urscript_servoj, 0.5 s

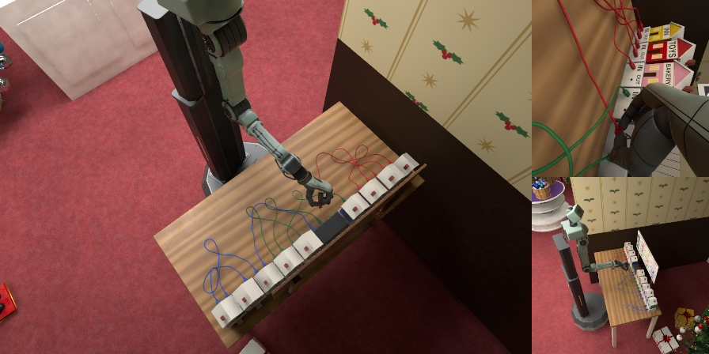R joints 12 -8 97 19 -42 -85, 573 -84 61, 46 -50 -74, 67 74 -8, 1, tips 21 42 129, 24 68 131, 8 54 76, -13 52 67. Torso joints 788. Base. Camera 691 -550 1485, -26 28 -92, 80 60 -4
servoj([0.2158, -0.1309, 1.6925, 0.3233, -0.7315, -1.4842])
rq_move(254)
set_thumb([0.021, 0.042, 0.129])
set_index([0.024, 0.068, 0.131])
set_middle([0.008, 0.054, 0.076])
set_ring([-0.013, 0.052, 0.067])
set_torso([0.788])
set_base([0.000, 0.000, 0.0000])

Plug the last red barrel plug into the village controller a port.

servoj([0.3236, -0.0562, 1.7156, 0.5520, -1.0972, -2.0304])
set_thumb([0.024, 0.059, 0.120])
set_index([0.028, 0.051, 0.120])
set_middle([0.008, 0.055, 0.076])
set_ring([-0.013, 0.052, 0.068])
set_base([0.000, 0.000, 0.0002])
